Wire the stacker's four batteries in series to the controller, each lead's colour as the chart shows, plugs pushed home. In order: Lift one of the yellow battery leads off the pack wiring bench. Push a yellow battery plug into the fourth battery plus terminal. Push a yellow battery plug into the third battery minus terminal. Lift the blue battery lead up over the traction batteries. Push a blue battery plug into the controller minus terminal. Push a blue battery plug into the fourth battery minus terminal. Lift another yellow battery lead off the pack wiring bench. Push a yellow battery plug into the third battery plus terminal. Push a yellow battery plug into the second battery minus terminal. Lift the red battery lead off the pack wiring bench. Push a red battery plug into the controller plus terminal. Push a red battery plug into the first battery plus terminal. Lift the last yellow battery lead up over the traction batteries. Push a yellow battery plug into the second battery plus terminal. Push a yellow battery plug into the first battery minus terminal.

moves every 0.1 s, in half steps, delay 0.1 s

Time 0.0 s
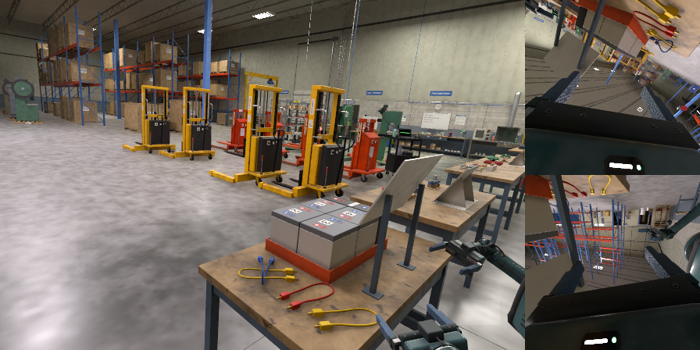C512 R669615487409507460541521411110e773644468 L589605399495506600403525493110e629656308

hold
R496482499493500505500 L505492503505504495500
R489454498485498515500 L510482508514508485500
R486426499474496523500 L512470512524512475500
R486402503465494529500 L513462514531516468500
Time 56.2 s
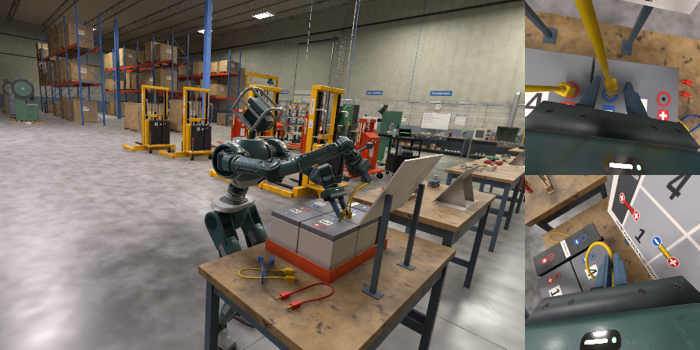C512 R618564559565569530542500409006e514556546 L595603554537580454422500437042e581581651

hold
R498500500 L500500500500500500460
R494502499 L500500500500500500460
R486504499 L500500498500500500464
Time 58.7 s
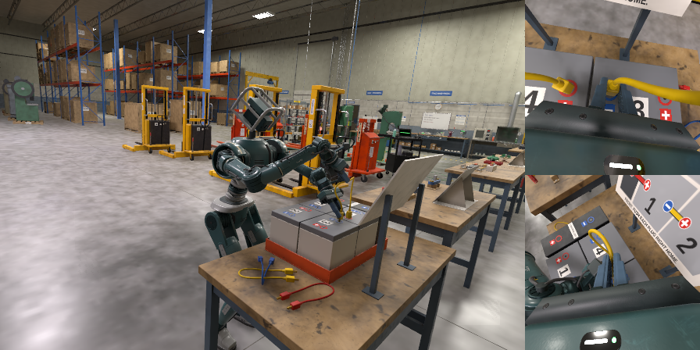C512 R595566561565570530542500409006e495565532 L593604555544571446423500437019e583586656

R500500500500500500540 L500518498
R500500500500500500540 L503532495
R500502500500500500540 L505538493
R502502498500500500540 L507542493
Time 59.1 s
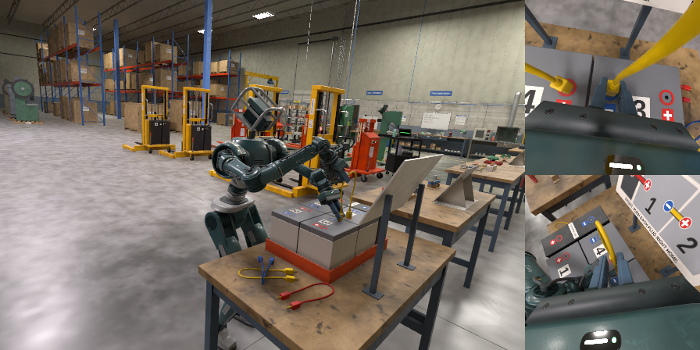C512 R595566561565569530542500409021e495565532 L593606555545571445423500437019e582587656

R499500492500500502540 L507544493
R494498489500500502536 L505540493
R481488483 L502520498
R468480480 L500508500
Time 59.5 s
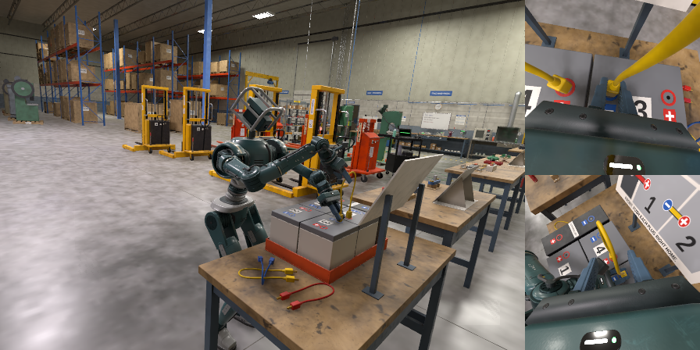C512 R593565561565570530542500409057e494565532 L594607555545570445422500437019e582588657

R457472476 L498502500
R453470478e460488483 L500500500
R469480486e473488489 L500498500
R489494494
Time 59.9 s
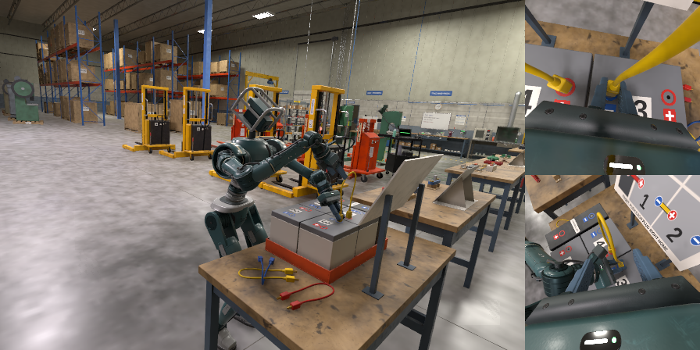C512 R584559556565570530542500409070e488563528 L594607555544571445422500437019e582588657

R500500500
hold
hold
L500496500
L500494500
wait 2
L500502498500500498500e502494502
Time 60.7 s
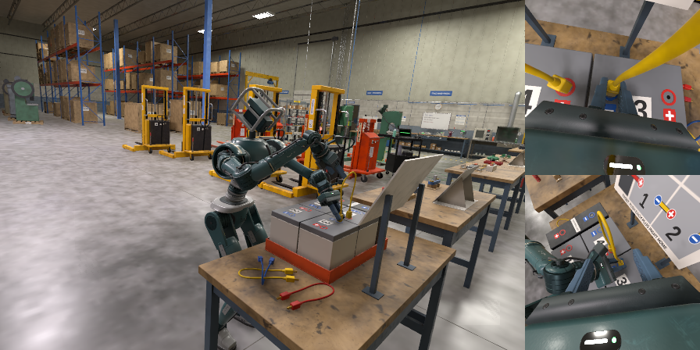C512 R584559555565570530542500409070e487562528 L594607555544572446422500437019e582588656

L502510498497500496500
L503522495497502496500
L505532493497502496500
L505534493498500498500
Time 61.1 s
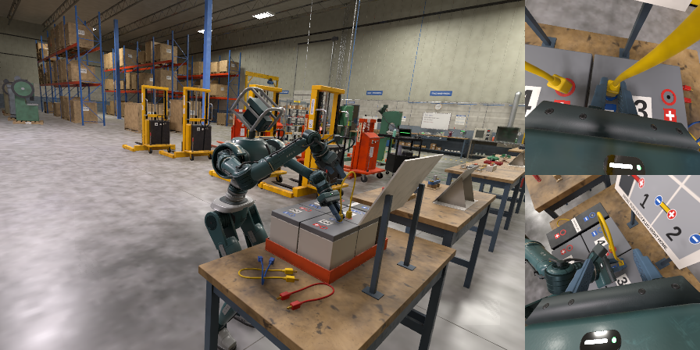C512 R583559556565570530542500409070e487562528 L593607555545570444422500437019e582588657

hold
L505530495500500500500
L503528495
L500516498
